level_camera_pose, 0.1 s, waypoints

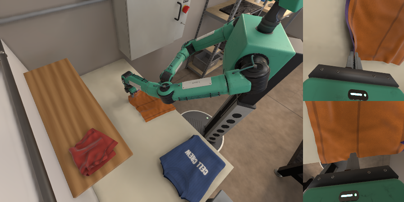R 139 945 738, -5 100 -5, -63 1 78, 0. L -111 946 729, 10 99 -2, 62 -8 -78, 3. Base. Camera 1776, 4 81 58, 100 -5 0
R535736435495600495437501578000 L472736432510599498562492422003 B500500500

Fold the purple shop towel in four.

R526737445495600495438501578000 L472736432510599498562492422000
